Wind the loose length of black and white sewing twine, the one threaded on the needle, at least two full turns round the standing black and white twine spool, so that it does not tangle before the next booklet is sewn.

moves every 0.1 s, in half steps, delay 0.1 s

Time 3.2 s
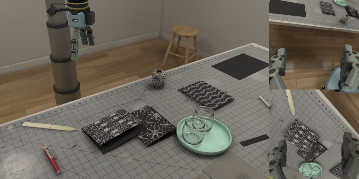C533 R456596450500600499520501598104e378526452 L553593647527553420413478456104e457567692

hold
R500502500
R501508495496498498500
R506522487492494493500
R509536479486488492500
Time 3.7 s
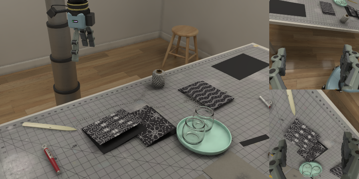C533 R456598449501600497519502598104e377526452 L553593647527553420413478456104e457567692

R512548472481484488500
R513558467475482484500
R512564465470478485500
R509564467465474488500
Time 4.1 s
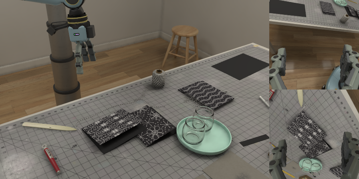C533 R459609443511598483507516598104e375536456 L553593647527553420413478456104e458567692

R505562469461470488500
R504558475459468489500
R500554484459468493500
R497546490460468495500
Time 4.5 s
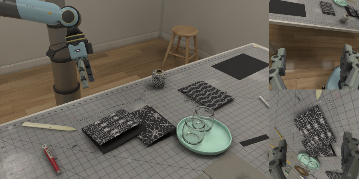C533 R460623437524589461487543590104e370550465 L553593647527553420413478456104e458567692

R495540499461468497500
R494532506464470502500
R494524510470476504500
R493518511476480502500
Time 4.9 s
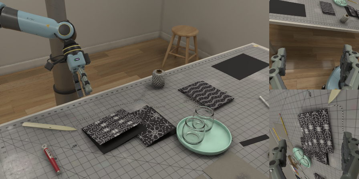C533 R459631437535577446468564570104e364562476 L553593647527553420413478456104e458567692

R494514510482486501500
R497508506489492502500
R499502503496496500500
hold
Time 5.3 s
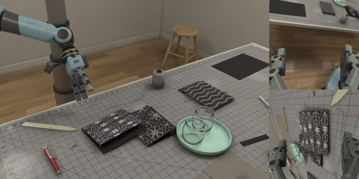C533 R458633439539571441461571559104e362567483 L553593647527553420413478456104e458567692

hold
R499512494500500500460
R497526488500500500460
R497536483500500500460
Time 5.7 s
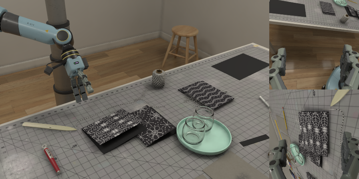C533 R458635438539571441461571559100e362567483 L553593647527553420413478456104e457567692

R499538482500500500460
R498540485500500500460
R497538488500500500471
R498536492
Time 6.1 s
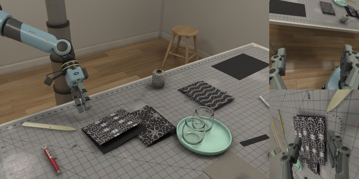C533 R458644434539571441461571559047e365571486 L553593647527553420413478456104e457567692

R499532494
R499524498502502499500
R499516498
R498508501500500500500
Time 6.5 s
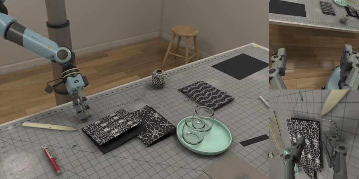C533 R457651433539571441461571560040e368574489 L553593647527553420413478456104e457567692

hold
R500500500
R500500500
hold
R500504500
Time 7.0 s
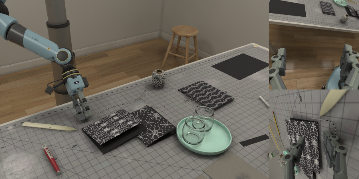C533 R457651433539571441461571559040e368574490 L553593647527553420413478456104e457567692

R500506500
R500508500
R500508500
R500508500
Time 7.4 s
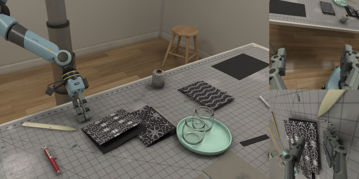C533 R457653433539571441461571559040e369575491 L553593647527553420413478456104e457567692

R497508499
R498508501
R500498500
hold
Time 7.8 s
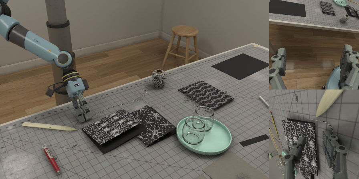C533 R457654433539571441461571559039e370576492 L553593647527553420413478456104e457567692

hold
hold
hold
hold
R488502523
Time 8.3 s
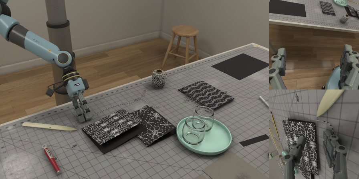C533 R457654433539571441461571559040e370576491 L553593647527553420413478456104e457567692

R477502548
R468500565
R465500571
R467502574
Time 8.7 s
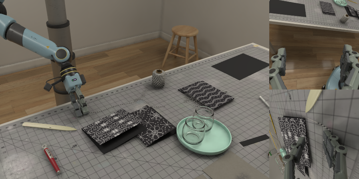C533 R452654444539571441461571559040e364576495 L553593647527553420413478456104e458567692

R467500572
R469500566
R473502557
R478504542
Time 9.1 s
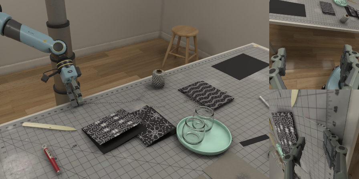C533 R446654459539571441461571559040e355577505 L553593647527553420413478456104e458567692

R482504529
R484504521
R486506520
R488506519
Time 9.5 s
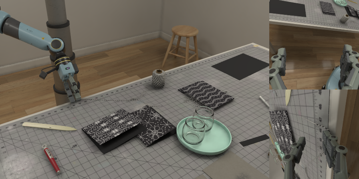C533 R442654465539571441461571559039e351577511 L553593647527553420413478456104e457567692

R490504515
R491506512
R491504512
R492490509
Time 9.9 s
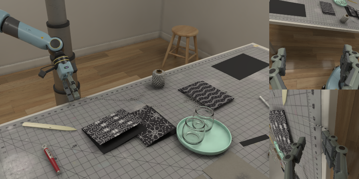C533 R440655468539571441461571559038e349577514 L553593647527553420413478456104e457567692

R493472504500500500522
R488470500
R477480500
R472494500
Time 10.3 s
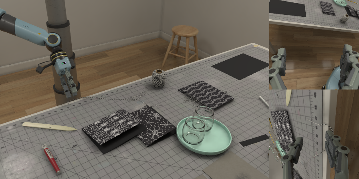C533 R438650469539571441461571559055e346574513 L553593647527553420413478456104e457567692

R473506502
R483506503
hold
hold
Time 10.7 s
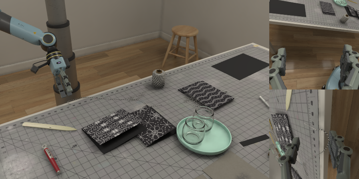C533 R433651470539571441461571559062e342571512 L553593647527553420413478456104e458567692

hold
R495528507
R490552515
R497548506
R506530494
